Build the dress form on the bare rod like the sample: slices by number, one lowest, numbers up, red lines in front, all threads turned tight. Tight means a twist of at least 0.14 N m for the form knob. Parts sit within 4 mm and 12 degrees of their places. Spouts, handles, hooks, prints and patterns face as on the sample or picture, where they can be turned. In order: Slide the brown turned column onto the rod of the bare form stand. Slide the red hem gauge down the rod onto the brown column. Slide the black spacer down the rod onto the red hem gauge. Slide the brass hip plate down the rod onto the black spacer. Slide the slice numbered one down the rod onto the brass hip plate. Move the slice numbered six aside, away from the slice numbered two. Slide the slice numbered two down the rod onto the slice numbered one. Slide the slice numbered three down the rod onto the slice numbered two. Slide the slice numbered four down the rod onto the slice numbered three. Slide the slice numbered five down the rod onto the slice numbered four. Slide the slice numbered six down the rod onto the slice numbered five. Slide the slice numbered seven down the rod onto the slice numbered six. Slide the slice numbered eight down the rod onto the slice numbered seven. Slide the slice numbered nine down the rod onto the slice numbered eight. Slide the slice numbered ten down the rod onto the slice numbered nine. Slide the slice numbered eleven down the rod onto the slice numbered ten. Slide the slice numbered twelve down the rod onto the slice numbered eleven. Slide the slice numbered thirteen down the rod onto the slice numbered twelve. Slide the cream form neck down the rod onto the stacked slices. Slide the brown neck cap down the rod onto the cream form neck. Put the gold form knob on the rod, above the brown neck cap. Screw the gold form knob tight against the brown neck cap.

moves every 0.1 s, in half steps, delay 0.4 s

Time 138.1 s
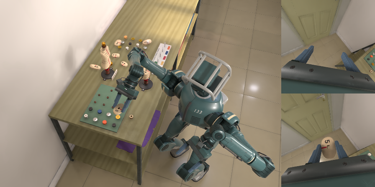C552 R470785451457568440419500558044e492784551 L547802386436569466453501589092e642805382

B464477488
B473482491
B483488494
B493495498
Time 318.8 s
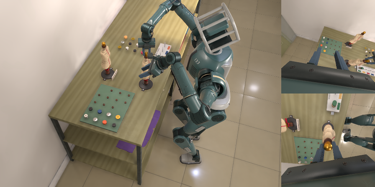C552 R507821587500600499600500491026e552757647 L498768496430569518525501597044e568768429

R498500502500498500510
hold
hold
hold
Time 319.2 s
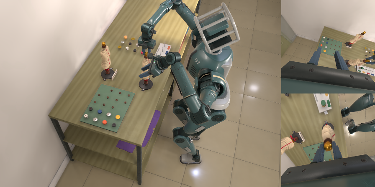C552 R507821587500600499592500461026e553755646 L498769496430569518525501597044e569768429

R502500500502492500500
R502500500502454500500
R500500500500412500500
R500502500500390500500
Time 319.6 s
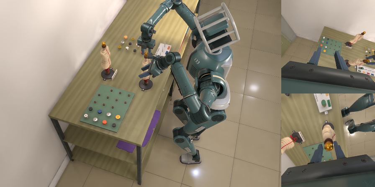C552 R507821587500600499592500462036e553755646 L498769496430569518525501597044e568768429

R500500500500386500500e491522509
R500500500500386500500
R500500500500386500500
R500500500500386500500
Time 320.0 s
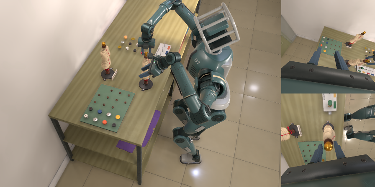C552 R507820587500600500600500494036e552757647 L498769496430569518525500597044e569768429

R500500500500386500500
R500500500500386500500e493516505
R500500500500386500500
R500500500500386500500
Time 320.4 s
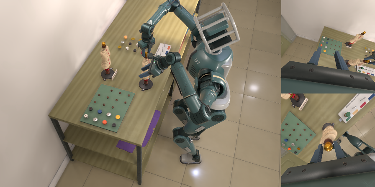C552 R507821587499600500572501570036e550762650 L498769496430569518525500597044e569768429

R500502500500388500500
R500500500500386500500
R500500500500386500500e494516501
R500500500500386500500
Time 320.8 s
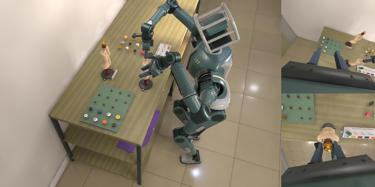C552 R507820587499600499496501600036e548767651 L498768496430569518525501597044e569768429

R500500500500386500500
R500502500500386500500
R500500500500386500500e494514499
R500500500500386500500
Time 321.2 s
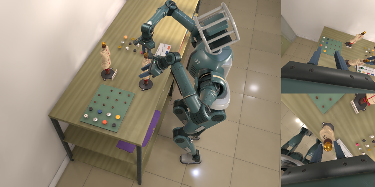C552 R507821587500600499423500564036e547771652 L498769496430569518525500597044e569768429

R500500500500386500500
R500500500500386500500e496510499
R500500500500386500500
R500500500500386500500
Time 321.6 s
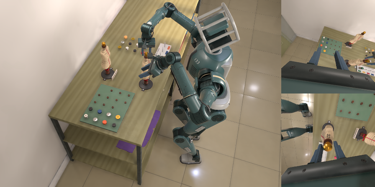C552 R507821587500600499401499486036e545775652 L498769496430569518525501597044e569768429

R500502500500386500500
R500500500500386500500
R500500500502394500500e496508498
R500500500502432500500
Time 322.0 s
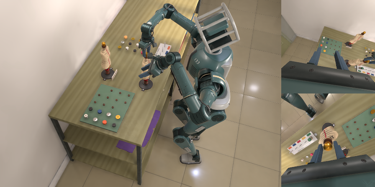C552 R507820587500600499444499417036e545778652 L498768496430569518525501597044e568768429

R500500500500474500500
hold
R500500500
R500500500500500500464
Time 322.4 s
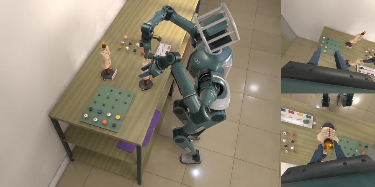C552 R507821587500600499522499403036e543781652 L498769496430569518525501597044e568768429

hold
hold
hold
R500500500500508500500
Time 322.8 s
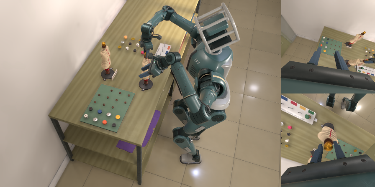C552 R507821587500600499533500406036e543781652 L498768496430569518525501597044e568768429

R500500500500548500500
R500498500500590500500
R500498500500610500500
R500498500500612500500e506482501
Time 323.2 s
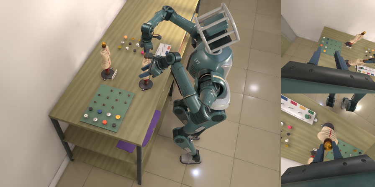C552 R507821587500600499533499406026e543781652 L498769496430569518525501597044e568768429

R500498500500612500500
R500500500500614500500
R498500500500616500500
R498500498500614500500e506480499
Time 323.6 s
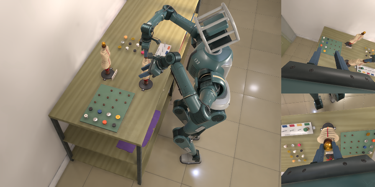C552 R507821587500600499470499405026e544780652 L498769496430569518525501597044e568768429

R498500498500614500500
R498500498500614500500
R498500498500614500500
R498500498500614500500
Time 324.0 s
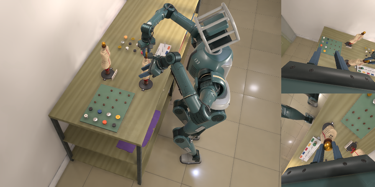C552 R507821587500600499409500458026e545777652 L498768496430569518525501597044e568768429

R496500498500614500500e507476495
R496500499500614500500
R496500499500614500500
R496500499500614500500
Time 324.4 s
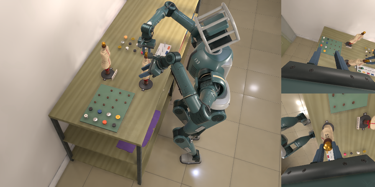C552 R507821587500600499408500539026e546773652 L498768496430569518525501597044e568768429

R496500499500614500500
R496500499500614500500e509476493
R496500499500616500500
R496500499502614500500
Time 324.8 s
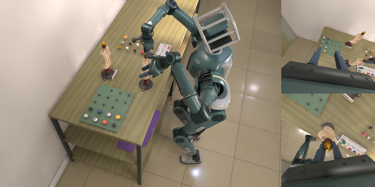C552 R507821587500600499467501595026e548769651 L498768496430569518525501597044e569768429

R496500501502614500500
R496500501500614500500
R496500501502614500500e511472489
R496500501502614500500
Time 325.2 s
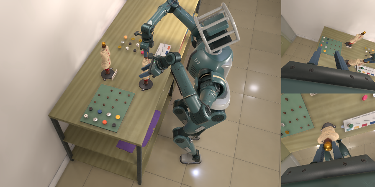C552 R507821587500600499549501587026e549765650 L498768496430569518525500597044e568768429

R498500502500614500500
R498500502500608500500
R498500502502568500500
R498500502502526500500
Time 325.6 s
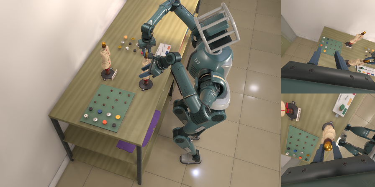C552 R507821587500600499597500523026e551760649 L498768496430569518525501597044e568768429

hold
hold
R498498502500498500510
hold
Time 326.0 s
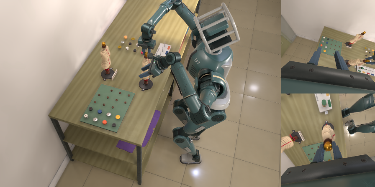C552 R507821587500600499593500463026e553756647 L498768496430569518525501597044e568768429

hold
hold
R500502500502492500500
R500502500500454500500
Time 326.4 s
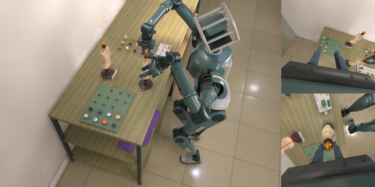C552 R507821587499600499592500462034e553756647 L498768496430569518525501597044e568768429

R502500498500412500500
R502500498500390500500e491520509
R500500500500386500500
R500500500500386500500
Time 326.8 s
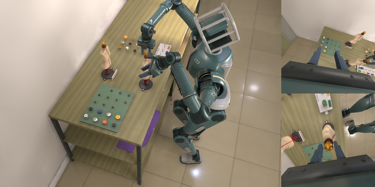C552 R507821587499600500595501468036e553756647 L498769496430569518525501597044e568768429

R498500500500386500500
R500500500500388500500
R500500500500386500500e493518505
R500502500500386500500
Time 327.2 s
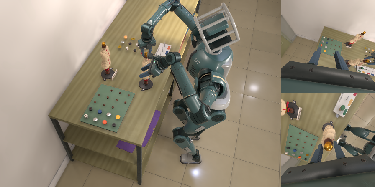C552 R507821587499600499590501545036e551760649 L498768496430569518525500597044e568768429

R500500500500386500500
R500500500500386500500
R500500500500386500500e494516503
R500500500500388500500
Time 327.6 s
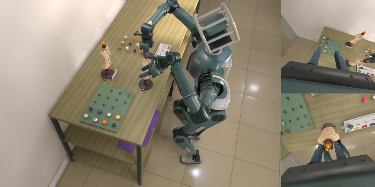C552 R507821587500600499527501596036e549765650 L498769496430569518525500597044e568768429

R500500500500386500500
R500502500500386500500
R500500500500386500500e496512501
R500500500500386500500
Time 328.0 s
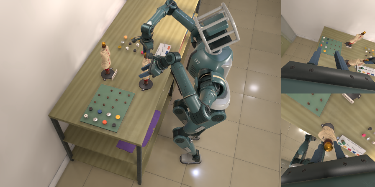C552 R507821587500600499447500585036e547769651 L498768496430569518525501597044e568768429

R500500500500386500500
R500502500500386500500
R500500500500386500500
R500500500500386500500e496510499
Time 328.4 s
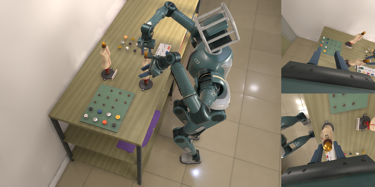C552 R507821587499600499401500517036e546773652 L498769496430569518525501597044e568768429

R500500500500386500500
R500500500500386500500
R500500500500394500500
R500500500500432500500
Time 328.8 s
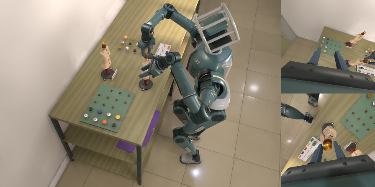C552 R507821587499600499421499438036e545777652 L498769496430569518525501597044e568768429

hold
R500500500
hold
R500500500502500500464
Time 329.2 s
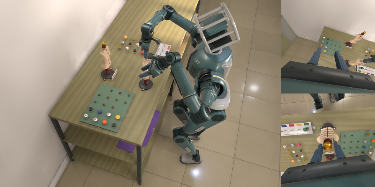C552 R507821587499600499487499401036e544780652 L498769496430569518525501597044e568768429

hold
R500500500500500500500
hold
R500500500500508500500
R500500500500546500500
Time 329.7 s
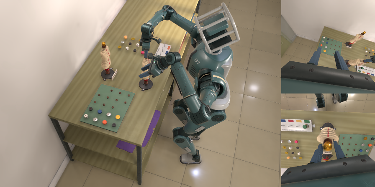C552 R507821587499600499492499400035e544780652 L498769496430569518525501597044e568768429

R500500500498588500500e506488503
R500500500498610500500
R500500500500614500500
R500500500500614500500e506484501
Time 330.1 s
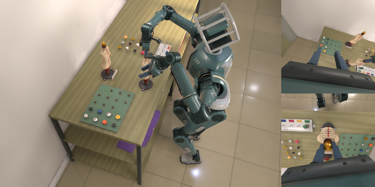C552 R507821587499600500490500400026e544780652 L498769496430569518525501597044e568768429

R498500500500614502500
R498500500500614502500
R498500498500614502500e506482499
R498500498500614502500
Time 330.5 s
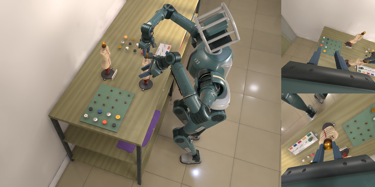C552 R507821587500600500426500432026e544778652 L498768496430569518525501597044e568768429

R498500498500614502500
R498500500500614502500e508480499
R496500499500614502500
R496500499500614502500
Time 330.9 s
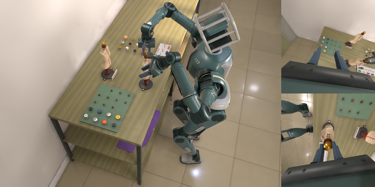C552 R507821587500600500400500509026e546774652 L498768496430569518525501597044e568768429

R496500499500614502500
R496500499502614500500e509474493
R496500499502616500500
R496500501502616502500
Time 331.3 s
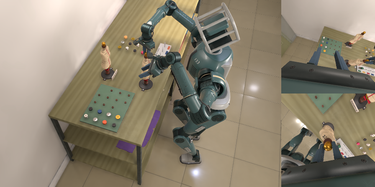C552 R507821587500600499440501580026e547770652 L498768496430569518525501597044e569768429

R496500501502614502500
R496500501502614500500
R496500501502614500500
R496500501502614500500e511472489
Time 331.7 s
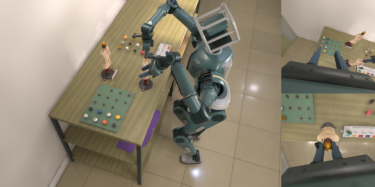C552 R508821587500600499519501598026e549766651 L498769496430569518525500597044e568768429

R498500502502614500500
R498500502502614500500
R498500502500608500500
R498500502500568500500
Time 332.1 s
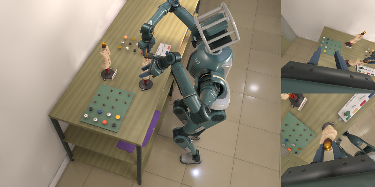C552 R507821587500600499586501552026e550762650 L498768496430569518525501597044e568768429

hold
R498500502500504500500
hold
hold
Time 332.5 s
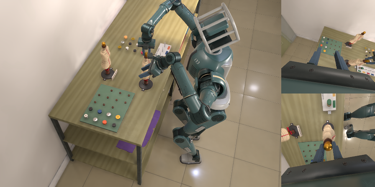C552 R507821587499600499596501473026e553757647 L498768496430569518525500597044e568768429

R498500502500500500510
hold
hold
hold
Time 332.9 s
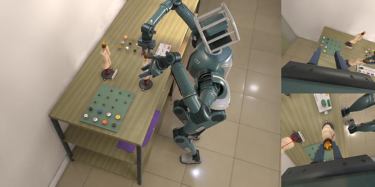C552 R507821587499600499592500462026e553756647 L498768496430569518525500597044e568768429

R502500500500490500500
R502500500500452500500
R500500500502412500500
R500500500502392500500e491518507
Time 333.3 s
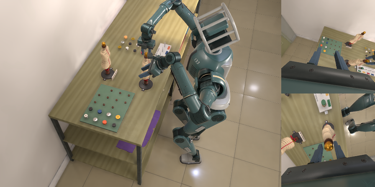C552 R507821587499600499592500461036e553756647 L498769496430569518525501597044e568768429

R500500500500388500500
R500500500500386500500
R500500500500388500500
R500500500500388500500
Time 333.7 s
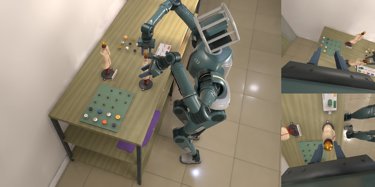C552 R507821587499600500600501494036e552758648 L498768496430569518525501597044e568768429

R500500500500388500500e491518505
R500500500500388500500
R500500500500386500500
R500502500500386500500
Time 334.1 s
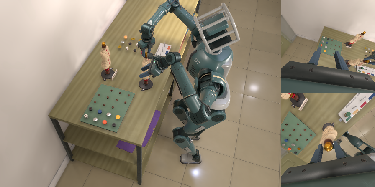C552 R507821587499600499572501569036e550763650 L498769496430569518525501597044e568768429

R500500500502388500500e494516501
R500500500500388500500
R500500500500386500500
R500500500500388500500
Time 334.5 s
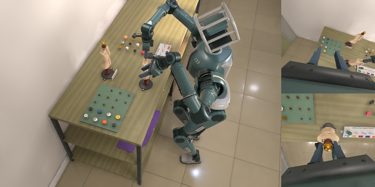C552 R507821587499600499498501600036e548768651 L498769496430569518525501597044e569768429

R500500500500388500500e494512499
R500500500500388500500
R500502500500388500500
R500502500500386500500
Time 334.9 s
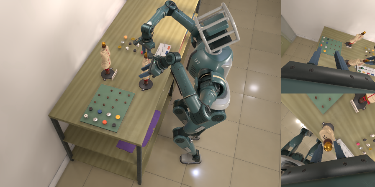C552 R507821587499600499425500566036e547772652 L498769496430569518525500597044e569768429

R500500500500386500500e496512499
R500500500500386500500
R500500500500388500500
R500500500500388500500
